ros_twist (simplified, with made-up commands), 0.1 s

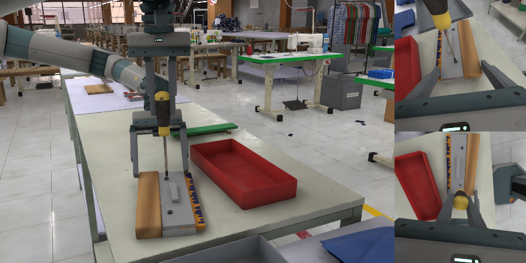R 558 -231 196, 0 0 -100, -95 30 0, 31. L 551 -202 36, -15 -75 -64, -98 20 -1, 111. Base. Camera 384 -969 389, 31 90 -31, 94 -33 -2

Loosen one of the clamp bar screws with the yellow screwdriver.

right_twist: {linear: {x: 0.007, y: -0.003, z: 0.003}, angular: {x: -0.01, y: -0.03, z: -2.20}}
right_gripper: {position: 0.000}
left_twist: {linear: {x: 0.000, y: 0.000, z: 0.000}, angular: {x: 0.00, y: 0.00, z: 0.00}}
left_gripper: {position: 0.107}
cmd_vel: {linear: {x: 0.000, y: 0.000}, angular: {z: 0.00}}
